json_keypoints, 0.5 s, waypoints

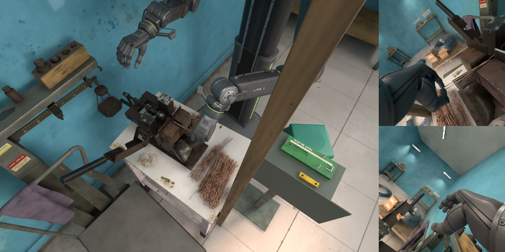R 537 -83 371, 64 18 -74, 72 20 67, 35, tips 12 15 105, 18 63 106, 3 63 105, -10 64 102, -23 65 92. L 500 198 197, 2 -8 -100, -98 -22 0, 0, tips 15 -30 90, 16 -45 92, 5 -37 54, -8 -35 49, -18 -35 44. Base. Camera 771 460 925, -33 -38 -87, -73 69 -2
{"right": {"points": [459.4, -104.5, 460.0, 516.8, -88.7, 352.2, 556.5, -77.9, 389.1], "thumb": [12.3, 15.3, 104.7], "index": [17.8, 63.3, 105.6], "middle": [3.0, 63.1, 105.3], "ring": [-10.5, 63.7, 102.4], "little": [-23.2, 65.2, 91.6]}, "left": {"points": [497.5, 207.7, 316.1, 490.2, 195.6, 196.5, 509.7, 199.9, 196.6], "thumb": [14.8, -29.7, 90.3], "index": [16.1, -45.3, 92.0], "middle": [5.3, -37.3, 54.2], "ring": [-8.1, -34.8, 48.5], "little": [-18.2, -34.7, 44.4]}, "base": [0.0, 0.0, 0.000]}

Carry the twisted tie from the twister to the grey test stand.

{"right": {"points": [459.4, -104.2, 459.9, 516.7, -88.5, 352.0, 556.7, -77.6, 389.1], "thumb": [12.2, 14.6, 104.3], "index": [17.8, 64.0, 105.5], "middle": [2.6, 63.2, 105.0], "ring": [-10.5, 63.3, 102.1], "little": [-23.3, 64.9, 91.7]}, "left": {"points": [491.2, 214.7, 356.7, 484.4, 198.7, 237.5, 503.9, 202.9, 237.5], "thumb": [15.3, -33.3, 88.2], "index": [16.7, -41.1, 89.8], "middle": [5.3, -37.4, 54.2], "ring": [-8.2, -34.9, 48.2], "little": [-17.8, -34.0, 44.9]}}
